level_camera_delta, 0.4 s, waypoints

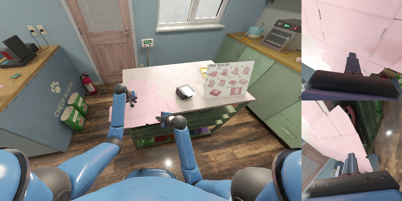R 52 631 367, -42 73 54, -11 55 -83, 0. L -123 617 513, 26 90 34, -92 33 -19, 0. Base. Head 0 50. Camera 1558, 0 77 64, 100 0 0

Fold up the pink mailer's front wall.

R522498487523478481501 L500500500 B500500500 E500500
